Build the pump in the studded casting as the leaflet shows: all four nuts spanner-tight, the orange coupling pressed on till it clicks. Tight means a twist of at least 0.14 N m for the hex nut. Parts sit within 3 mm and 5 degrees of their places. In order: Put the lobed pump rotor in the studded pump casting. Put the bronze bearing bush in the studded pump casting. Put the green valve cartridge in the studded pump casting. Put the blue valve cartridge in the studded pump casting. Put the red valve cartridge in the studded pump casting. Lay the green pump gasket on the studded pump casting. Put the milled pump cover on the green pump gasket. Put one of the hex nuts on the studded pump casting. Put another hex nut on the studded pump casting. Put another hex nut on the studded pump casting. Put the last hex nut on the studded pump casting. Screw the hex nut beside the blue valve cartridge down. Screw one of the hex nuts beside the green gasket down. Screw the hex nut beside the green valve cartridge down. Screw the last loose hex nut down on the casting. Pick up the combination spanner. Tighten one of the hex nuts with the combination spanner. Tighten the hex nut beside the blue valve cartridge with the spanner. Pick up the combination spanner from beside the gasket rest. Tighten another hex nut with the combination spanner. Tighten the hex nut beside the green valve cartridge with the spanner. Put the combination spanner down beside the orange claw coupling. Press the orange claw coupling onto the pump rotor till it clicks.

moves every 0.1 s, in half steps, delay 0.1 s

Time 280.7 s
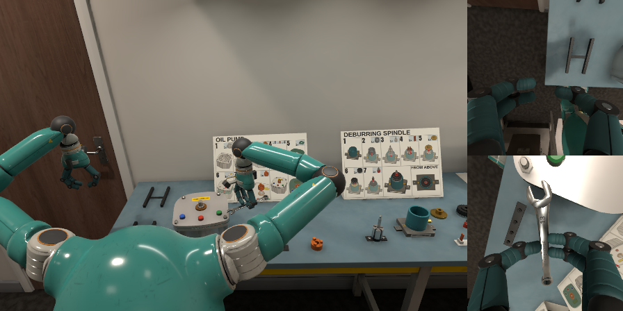C528 R500671479501600501453499588007t500486630i512511631m488511631e560621435 L357644481501600501600500496026t500522629i512479630m488479631e311614429

R493504488500498500500
R492504492
R494502494
R494500494
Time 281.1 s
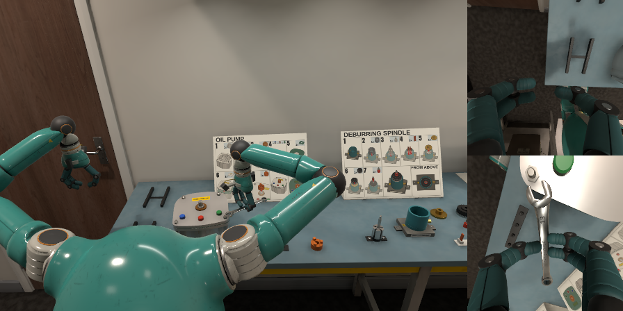C528 R499672477501600501452499588007t500486630i512511631m488511631e560621435 L357643481501600501600499496026t500522629i512479630m488479631e311614429

R494500494
R492500494
R492500494
R491498491
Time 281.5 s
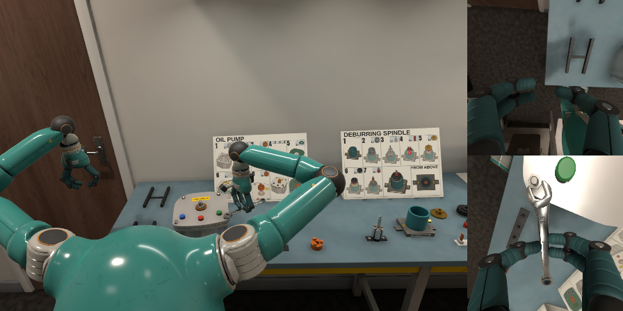C528 R497672476501600501452499588007t500486630i512511631m488511631e559621435 L357643481501600501600499496026t500522629i512479630m488479631e311614429

R491498491
R492500492500502500500
R499500488500514500500
R507500484500528500500t500508495
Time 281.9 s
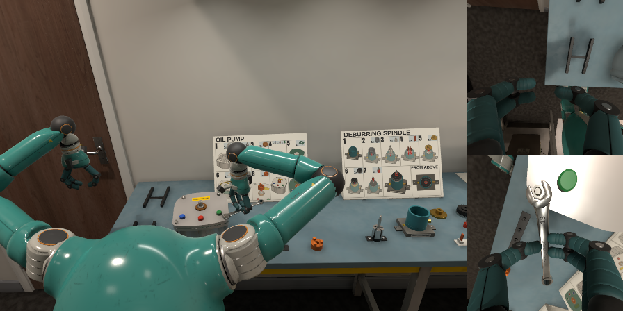C528 R496672474501600501454500589007t500486630i512511631m488511631e559621435 L357644481501600501600499496026t500522629i512479630m488479631e311614429

R507500480500534500500
R507498480500534500500
R505500480500534500500
R505500480500534500500
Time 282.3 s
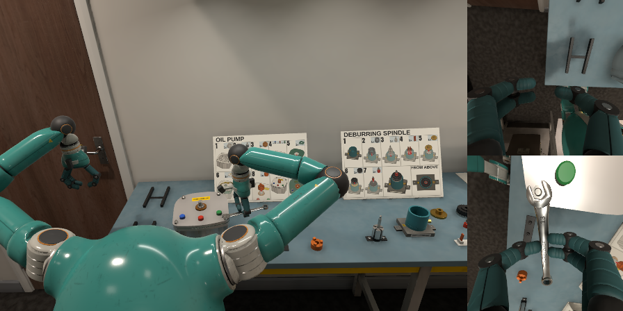C528 R498672470502600501477499597007t500486630i512511631m488511631e561620433 L357643481501600501600499496026t500522629i512479630m488479631e311614429

R503500480500534500500
R501500480500534500500
R501498480500534500500
R499498480500534500500
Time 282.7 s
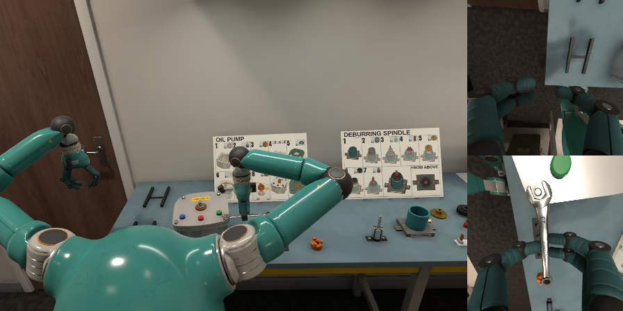C528 R498672465502600501503499600007t500486630i512511631m488511631e563619430 L357643481501600501600499496026t500522629i512479630m488479631e311614429

R497500480500534500500e505486488
R497500480500534500500e503486490
R495498480500534500500e502494494
R493500480500534500500
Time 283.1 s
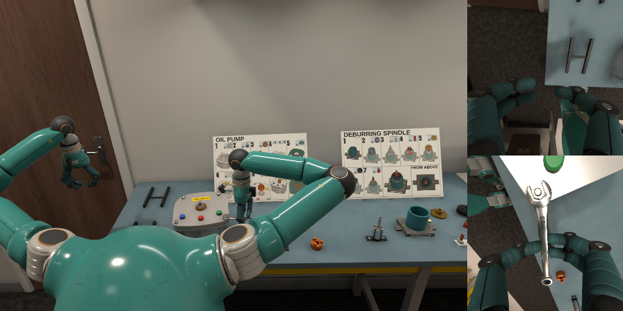C528 R498672461502600500529499596007t500486630i512511631m488511631e564617428 L357644481501600501600500496026t500522629i512479630m488479631e311614430

R493500482500534500500
R491500481500534502500
R489498481500534502500
R489500481500534500500
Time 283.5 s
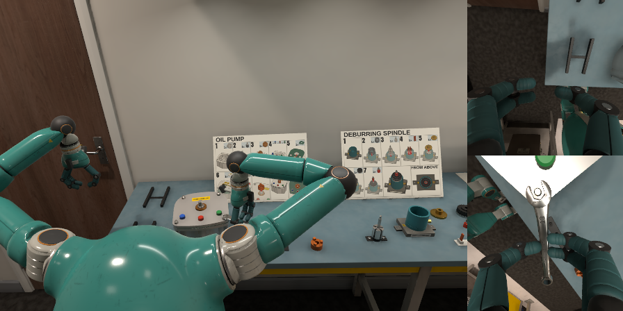C528 R496672457502600500553499585007t500486630i512511631m488511631e564616427 L357644481501600501600499496026t500522629i512479630m488479631e311614429

R487500483500534500500
R487500483500534500500
R485498485500534500500
R483498485500534500500
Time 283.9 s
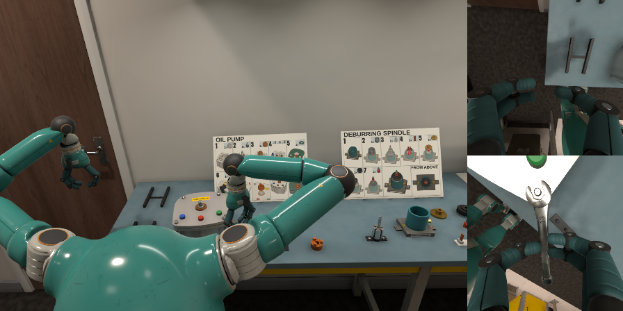C528 R494672453502600500573499569007t500486630i512511631m488511631e563616428 L357643481500600501600500496026t500522629i512479630m488479631e311614429

R483500485500536502500
R483500487500532502500
R489498491498520500500
hold
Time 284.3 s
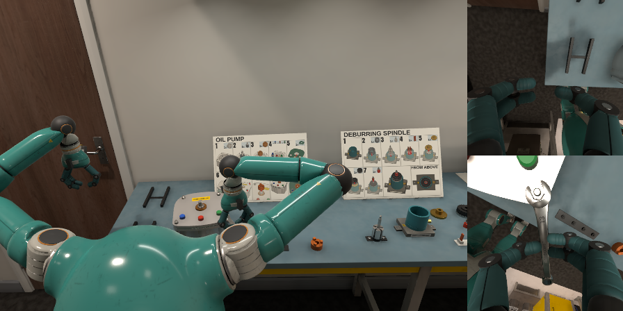C528 R491672450501600499587499550007t500486630i512511631m488511631e562616430 L357643481500600501600500496026t500522629i512479630m488479631e311614429

hold
hold
R502500500500496500500
R504500500500492500500
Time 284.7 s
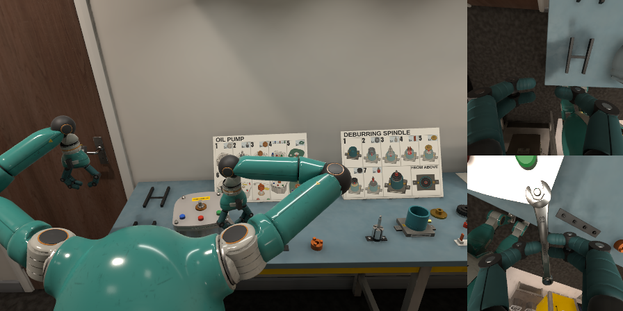C528 R491672450502600498587499549007t500486630i512511631m488511631e561616430 L357643481500600501600500496026t500522629i512479630m488479631e311614429

R506498498500492500500
R510498497500494500500
R515500491500496500500
R515498489
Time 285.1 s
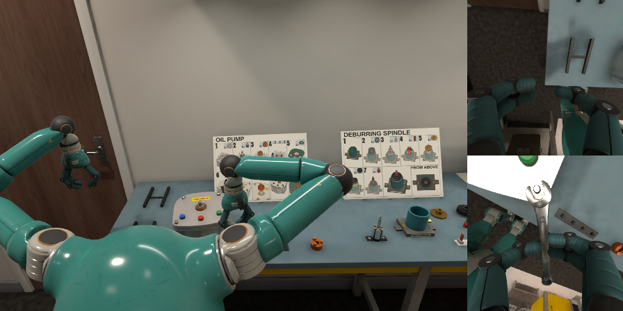C528 R492672450502600499585499553007t500486630i512511631m488511631e562616429 L357644481501600501600499496026t500522629i512479630m488479631e311614429

R515492489
R516488493
R534488504
R555490515500502500500
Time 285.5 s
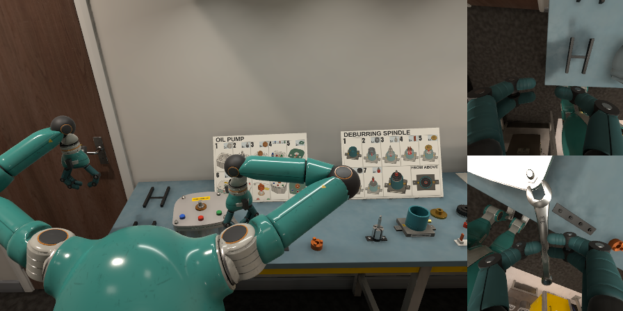C528 R496670448501600499585499553007t500486630i512511631m488511631e565614424 L357644481501600501600499496026t500522629i512479630m488479631e311614429

R579496525500510500500
R592502532500516500500
R598508534500520500500
R598514534500520498500
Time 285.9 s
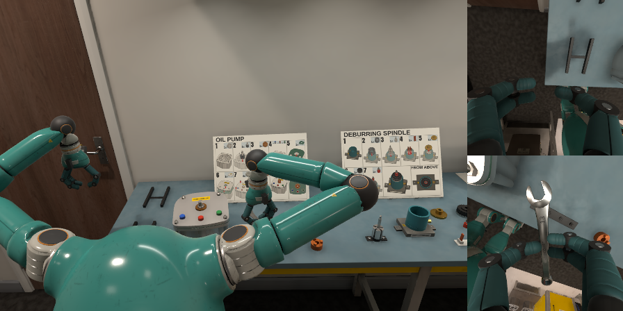C528 R513670454501600498589500546007t500486630i512511631m488511631e571613410 L357643481501600501600499496026t500522629i512479630m488479631e311614429

R596518532502520498500
R596518532502520498500
R598518532500520500500
R598518532500520500500
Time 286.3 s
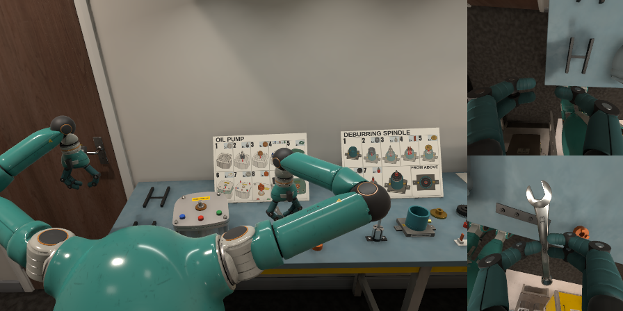C528 R535674461501600499595500531007t500486630i512511631m488511631e573612399 L357643481501600501600499496026t500522629i512479630m488479631e311614429

R596518532500520498500
R596518532500520498500
R594518534502518498500
R594518534502518498500i500492495
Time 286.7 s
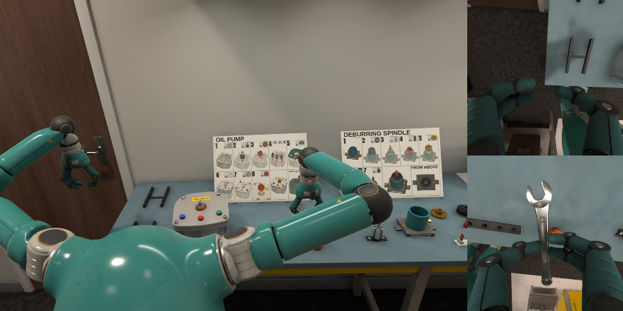C528 R556678469500600498599500517007t500486630i512511631m488511631e574613397 L357643481501600501600499496026t500522629i512479630m488479631e311614429

R596518532500520498500
R594520532500520498500
R590532529
R579546527500504500500e494516536
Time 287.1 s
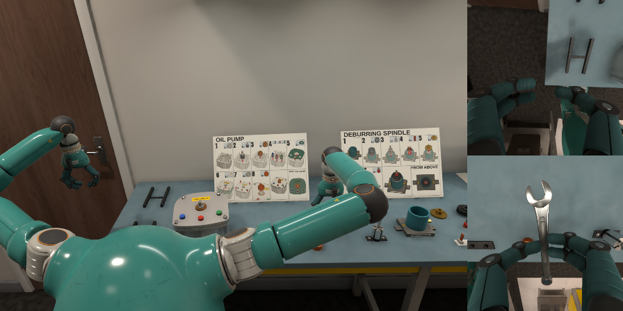C528 R577683476500600498600500503007t500486630i512511631m488511631e574616402 L357643481501600501600499496026t500522629i512479630m488479631e311614429

R555564519e496520536
R529570514502500498500
R514568505
R502552502
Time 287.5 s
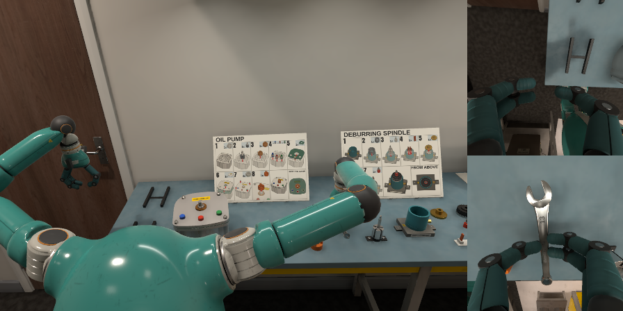C528 R587697480500600498600500502007t500486630i512511631m488510631e573621409 L357643481501600501600499496026t500522629i512479630m488479631e311614429

R498536500
R498524500
R500516500
R500512500
